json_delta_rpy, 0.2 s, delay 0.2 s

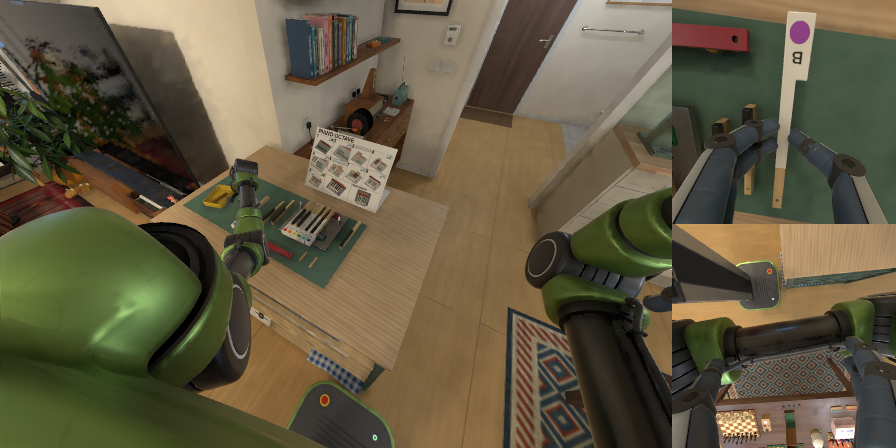R 270 -205 1447, 0 0 -100, 100 0 0, 126, tips 0 -75 146, 12 74 147, -12 74 147. L 534 725 961, 0 -5 -100, -1 100 -5, 7, tips 0 12 145, 12 -12 146, -12 -12 147. Base. Head 30 48. Camera 103 42 1663, 58 33 -75, 50 -87 0

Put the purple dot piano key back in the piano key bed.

{"left": {"position": {"x": 10.7, "y": -40.5, "z": 5.6}, "rotation": {"roll": -0.1, "pitch": 0.3, "yaw": 0.5}, "grip": 0.00}}
